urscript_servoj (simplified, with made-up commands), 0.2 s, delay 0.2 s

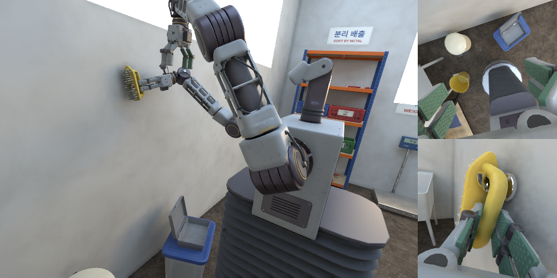R joints 81 6 -24 53 -100 70 146, 807 10 1207, 39 87 -29, 90 -43 -6, 25. L joints 150 6 -127 53 151 -109 37, 542 58 1305, 0 0 -100, 0 -100 0, 112. Torso joints 208. Camera -51 749 1269, 49 -83 -27, -84 -53 11
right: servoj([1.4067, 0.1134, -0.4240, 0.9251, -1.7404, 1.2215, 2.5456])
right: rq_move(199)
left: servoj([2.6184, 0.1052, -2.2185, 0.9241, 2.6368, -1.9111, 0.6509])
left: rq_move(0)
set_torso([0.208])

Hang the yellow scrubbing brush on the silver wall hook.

right: servoj([1.4100, 0.1127, -0.4260, 0.9182, -1.7384, 1.2287, 2.5400])
right: rq_move(163)
